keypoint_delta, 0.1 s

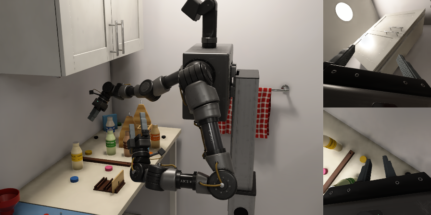R -427 644 2012, -54 78 -32, -50 1 87, 30. L -103 444 1340, -12 -77 63, -42 62 67, 110. Base. Camera 824, 0 28 96, 100 1 0

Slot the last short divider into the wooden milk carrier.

R500500499500499501500499501 L501500500 B470499560
